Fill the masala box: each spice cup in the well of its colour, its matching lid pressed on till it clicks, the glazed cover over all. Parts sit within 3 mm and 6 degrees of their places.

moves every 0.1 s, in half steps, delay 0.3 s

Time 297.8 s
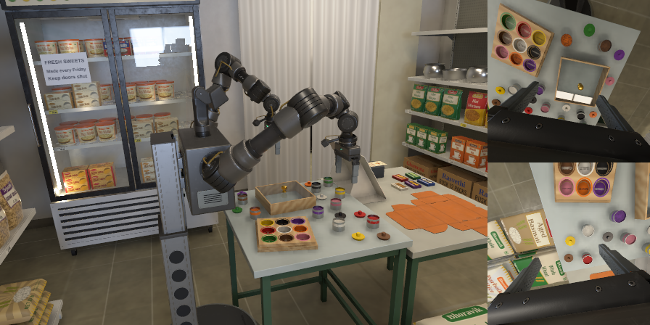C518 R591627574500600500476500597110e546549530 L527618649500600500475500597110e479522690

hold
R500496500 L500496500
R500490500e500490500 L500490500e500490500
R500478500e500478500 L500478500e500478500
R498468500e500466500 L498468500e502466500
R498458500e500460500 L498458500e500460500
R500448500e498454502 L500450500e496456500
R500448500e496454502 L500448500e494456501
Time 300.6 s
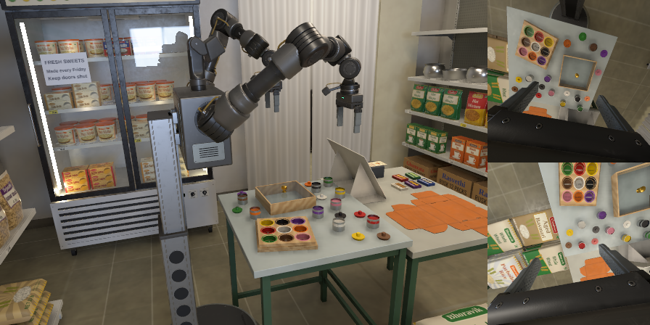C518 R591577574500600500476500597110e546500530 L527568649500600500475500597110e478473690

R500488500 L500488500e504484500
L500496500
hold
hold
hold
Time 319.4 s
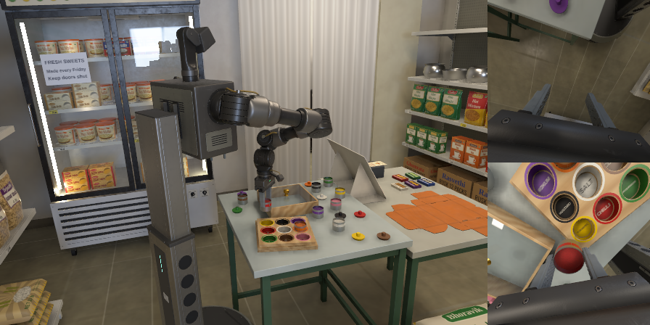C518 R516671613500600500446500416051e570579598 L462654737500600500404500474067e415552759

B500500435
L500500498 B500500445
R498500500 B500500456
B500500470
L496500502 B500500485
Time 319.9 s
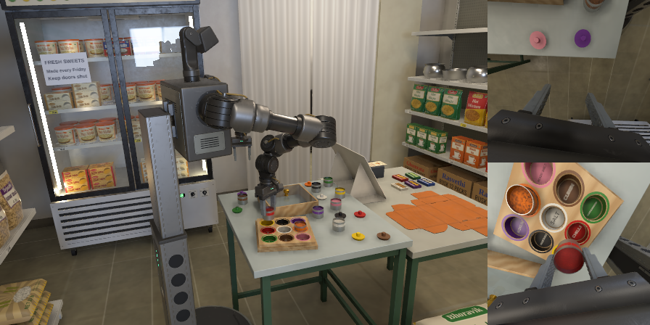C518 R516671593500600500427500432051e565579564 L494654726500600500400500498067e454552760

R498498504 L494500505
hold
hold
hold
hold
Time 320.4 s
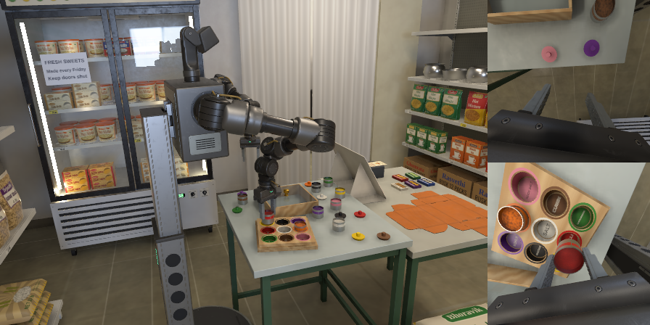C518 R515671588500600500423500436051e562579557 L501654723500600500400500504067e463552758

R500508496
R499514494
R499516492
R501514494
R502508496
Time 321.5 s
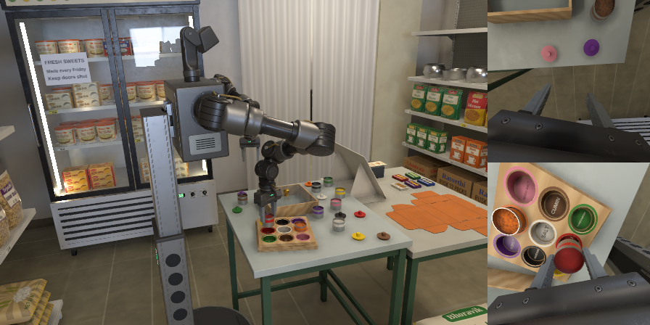C518 R515674587500600500423500436051e562582555 L501654723500600500400500504067e463552758

R502540500
R500532500
R500526498500500498500
R502518498
R502512498500500500510
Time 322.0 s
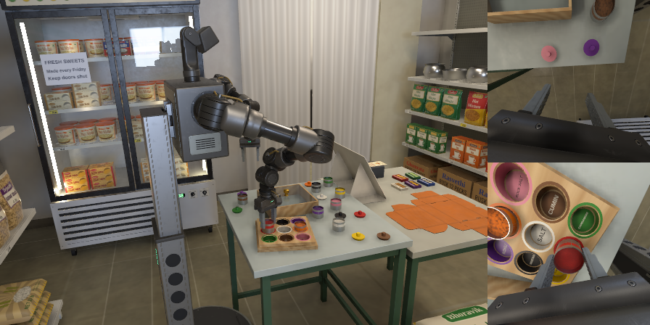C518 R515683587499600500423500436051e559590551 L501654723500600500400500504067e463552758

hold
hold
R500500500
R500496500 L498502498
R500480500 L495508484
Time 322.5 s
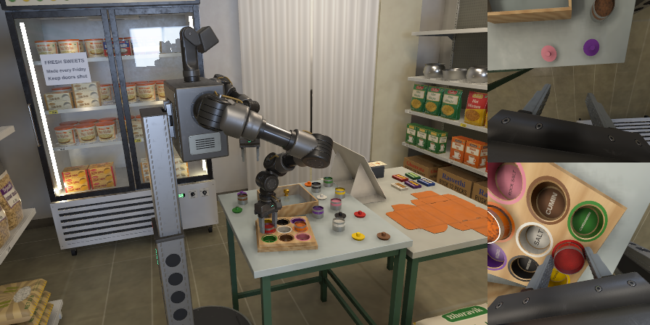C518 R515687587500600500423500436061e559592550 L501654723500600500400500504067e463552758

R504462498 L491516463500498500500
R519450482 L484528437500496500500
R537448463500500500519e522442456 L481536417500496500500
R555452443 L476542406500496500500
R568458432500500500500 L475542402500496500500
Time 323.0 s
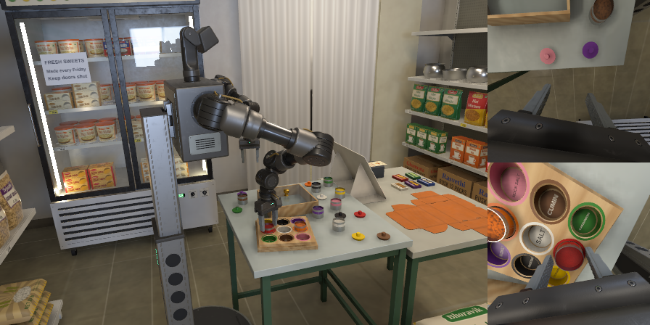C518 R516682587500600500423500436061e561586550 L499656718500600500400500503067e467555757

R572460425 L475544400500496500500
R572460427 L475542402500496500500e583556436
R570460430 L476542406500496500500e580558429
R572458429 L476544410500496500500e573562423
R572460429 L479542426500496500500e554558431
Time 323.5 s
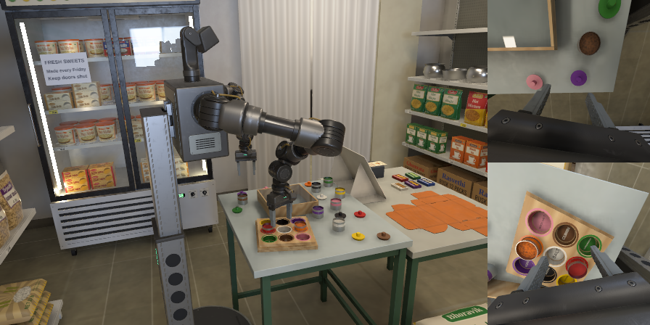C518 R531670571500600500423500436080e563571523 L493667694500600500400500500067e486568745

R572460429 L485540445e533550447
R572460429 L491534469500498500500
R566462434 L495528488
R552470449
R535480465 L500506502
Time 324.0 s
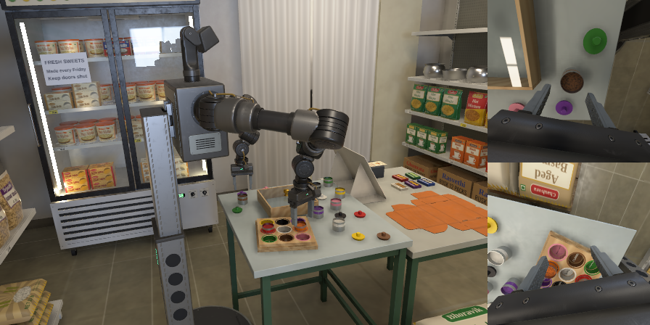C518 R550659552500600500423500436080e554558498 L488678675500600500400500496067e499582729

R519490482
R507496493 L500500500
hold
hold
hold
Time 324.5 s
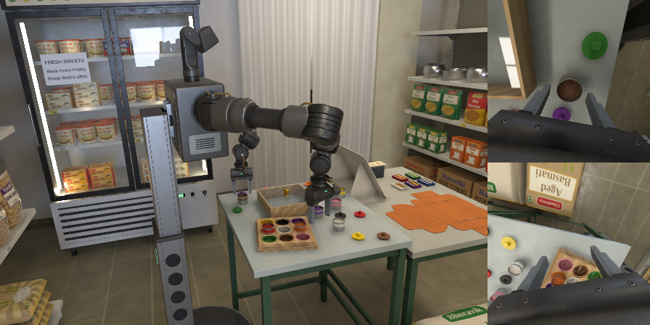C518 R560654542500600500423500436080e550554490 L488681674500600500400500496067e498584729

hold
L498520502
L496538504
L496538504
L498526502
L500514500
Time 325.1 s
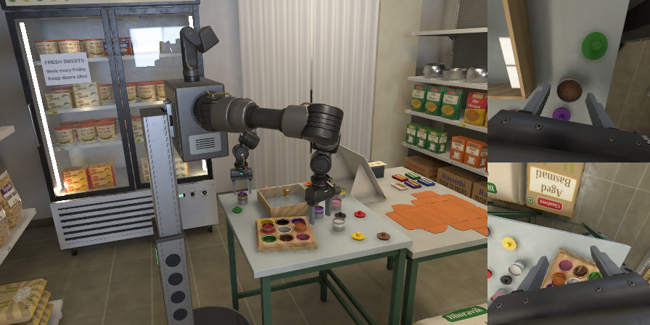C518 R560654542500600500423500436080e550554490 L488683674500600500400500496067e496586729

hold
hold
L500498500500500500460
L500498500500500500460
L500500500500500500460
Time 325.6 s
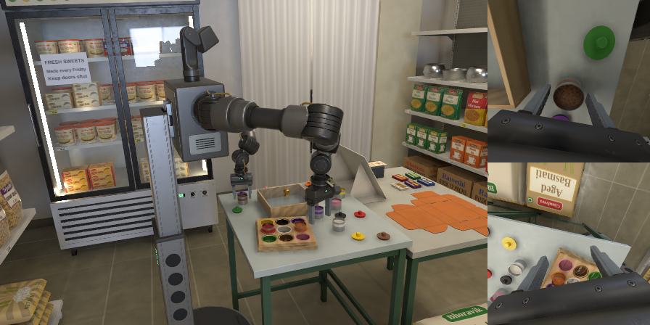C518 R560654542500600500423500436080e550554490 L487688675500600500400500496067e495589729

L500500500500500500460
L500498500500500500490
L504484498500500500490
L513468491500500500490
L534452479
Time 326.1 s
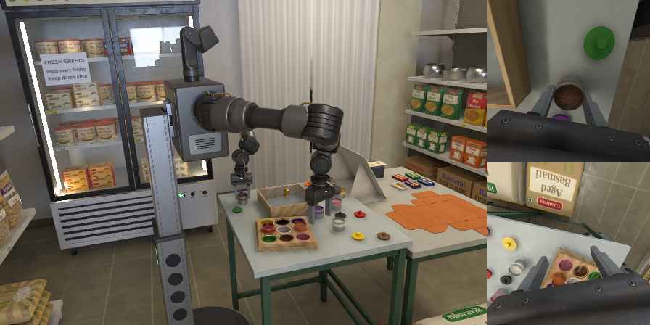C518 R560654542500600500423500436080e550554490 L487688675500600500400500496051e495589729

L551442469500500500500
L563438462
L571442458
L578462453e550456449
L582482451e543472446
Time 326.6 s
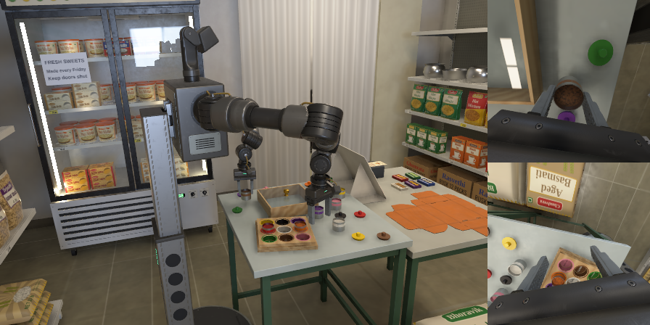C518 R560654542500600500423500436080e550554490 L495678670500600500400500496051e504579724

L584494450e537484444
L578498455e530492449
L561500462e523492460
L540500474e514496473
L521500488
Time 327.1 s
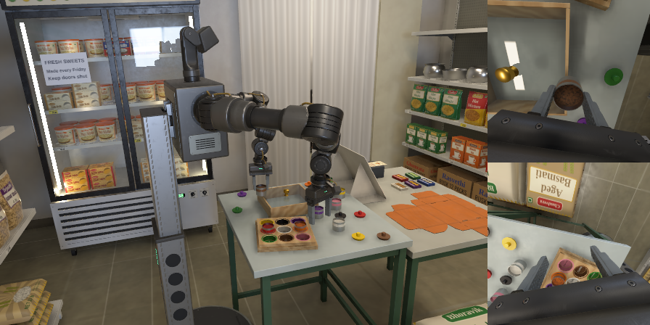C518 R560654542500600500423500436080e550554490 L516671658499600500400499496051e515572710

hold
hold
hold
hold
B500500497
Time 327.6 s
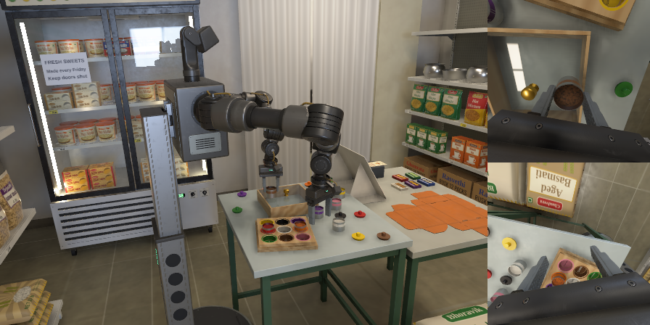C518 R560654542500600500423500436080e550554490 L523671653500600500400500496051e517572706

B500500490
B500500479
L500498498 B500500467
R500500496 B500500457
B500500448
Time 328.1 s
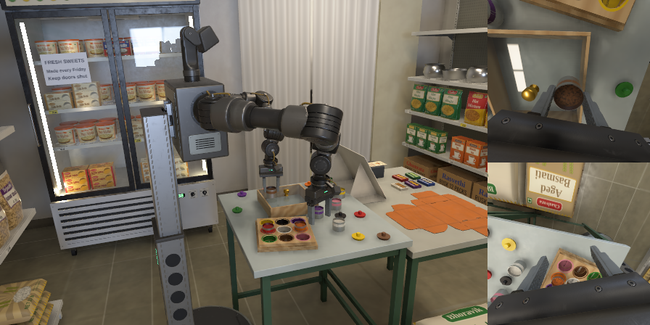C518 R559654540500600500422500437080e546554487 L524671652500600500400500498051e520572703

R498500496 B500500440
B500500433
L500498498 B500500428
B500500423
R498500498 B500500421
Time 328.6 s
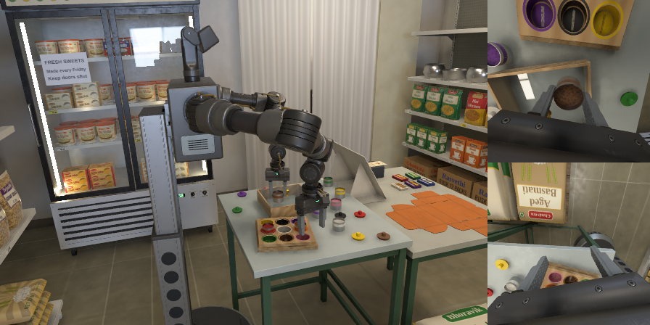C518 R545654518500600500412500453080e521554467 L532671634500600500401500517051e539572684

B500500420
L498500500 B500500422
B500500424
B500500429
B500500435
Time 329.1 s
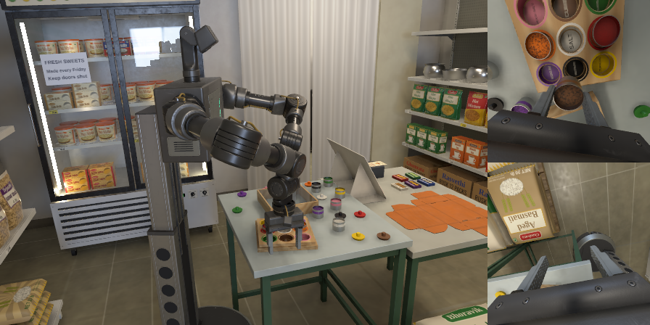C518 R516654489500600500402500481080e477554448 L537671604500600500410500544051e558572650

B500500442
R502500502 B500500450
B500500459
B500500469
R502498504 L502500504 B500500481
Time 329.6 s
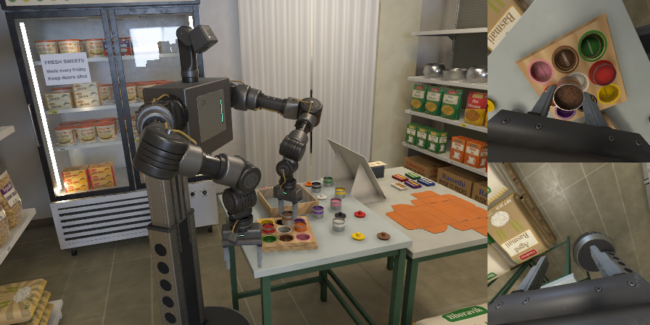C518 R486654473500600500400500505080e440554442 L535671579500600500424500565051e566572620

B500500492
L502500504
hold
R502500500
hold
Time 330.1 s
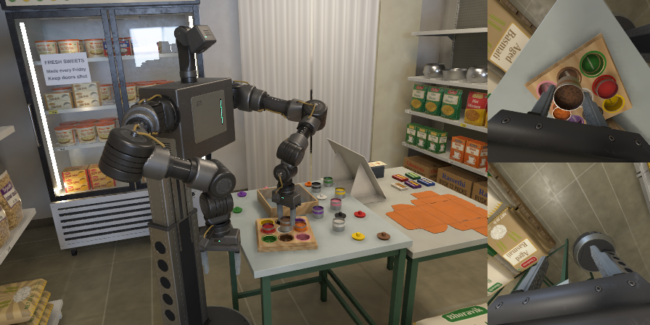C518 R475654469500600500401500514080e430554442 L533671571500600500430500571051e567572612

hold
hold
hold
L497506494
L495514486
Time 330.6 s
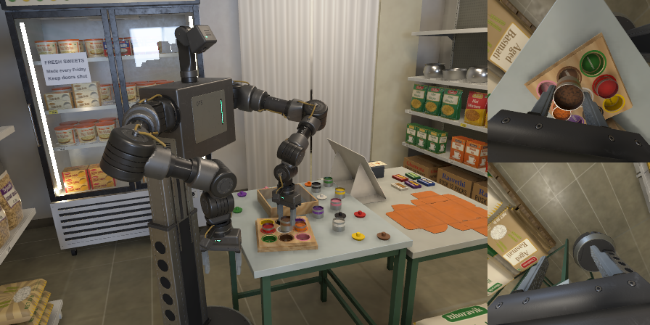C518 R476654469500600500401500513080e431554442 L533671572500600500430500571051e567572612

L495518484
L497514488
L499508494
L500502500498500500500
hold
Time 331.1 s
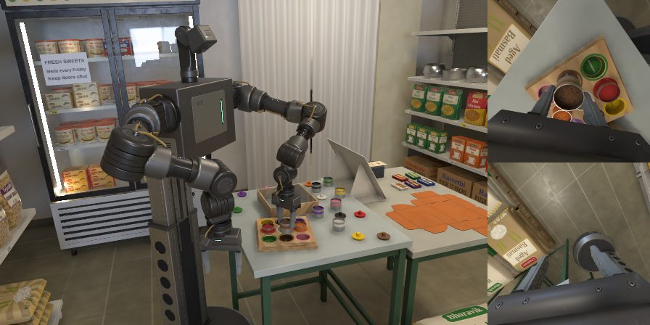C518 R476654469500600500401500513080e431554442 L532674569500600501430500571051e566574610

hold
hold
L499504508
L497508514
L499518512
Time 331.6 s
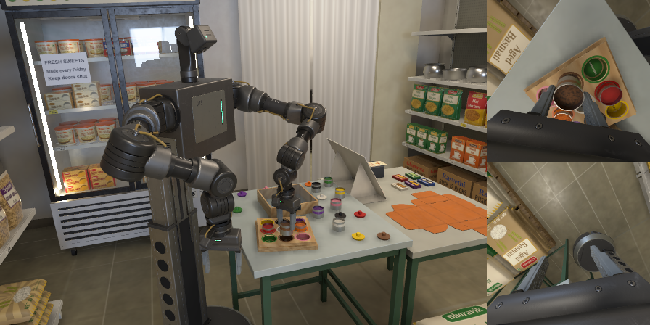C518 R476654470500600500401500513080e431554442 L532674569500600500430500571051e566575610

L501528506
L500536502
L500538500
L500534500
L500526500
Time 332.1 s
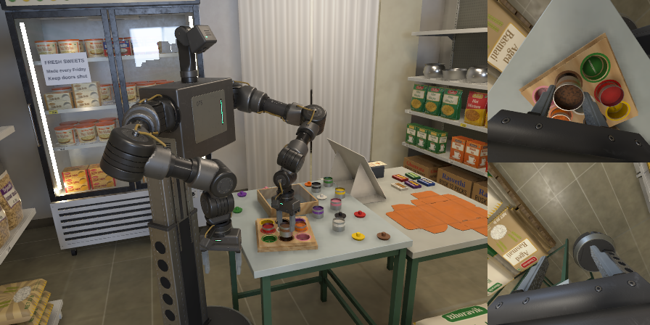C518 R476654470500600500401500513080e431554442 L532679571500600500430500571051e565579611

L500516502
L500510502500500500510
hold
hold
hold
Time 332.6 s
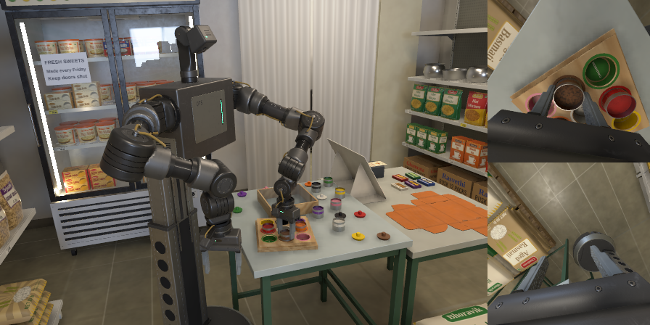C518 R476654469500600500401500513080e431554442 L532686571500600500430500571051e564583612

L500498500
L500480502
L503462506500498500500
L512456525500494500500
L525462550500486500506
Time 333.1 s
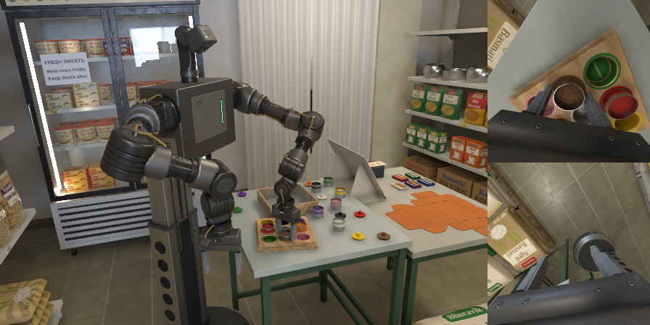C518 R476654469500600500401500513080e431554442 L532686571500600500429500571061e564583612

L539472577500480500500
L547484594500474500500
L551488602500472500500
L551488602500472500500
L549490598502474500500e518476611
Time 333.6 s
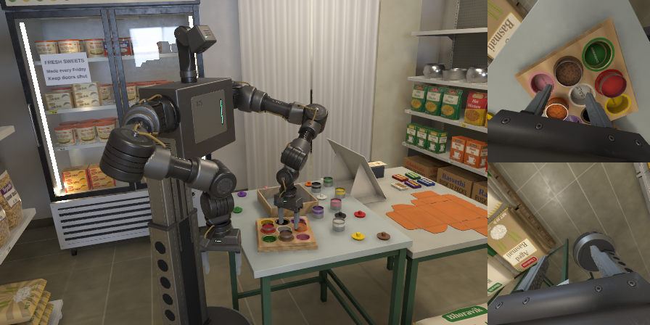C518 R476654469500600500401500513080e431554442 L538677583500600500422500563067e572576627

L549492598502474500500e510476612
L549492600500474500500e500478618
L551492602500472500500e493478619
L551494602500472500500e484480616
L551494602500472500500e478478610
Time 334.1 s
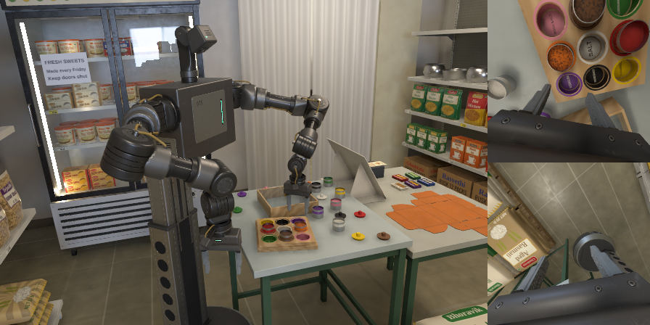C518 R476654469500600500401500513080e431554442 L551674608500600500409500542067e575571657

L549496600500474500500
L549496600500474500500
L551496600500472500500
L551498600500472500500
L549500600500474500500
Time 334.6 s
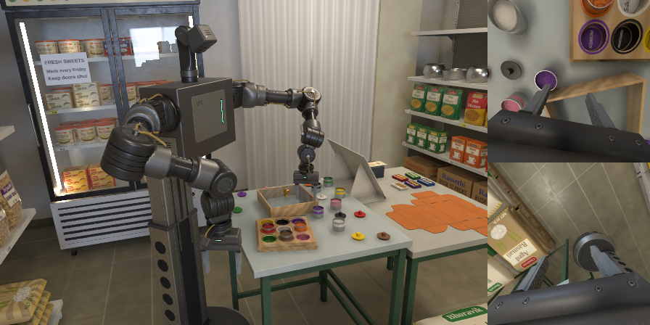C518 R476654470500600500401500513080e431554442 L564673635500600500402500519067e569565686

L549500600500474500500
L551500600502472500500
L551502600502472500500e472486543
L551502600500472500500
L551502598500474500500
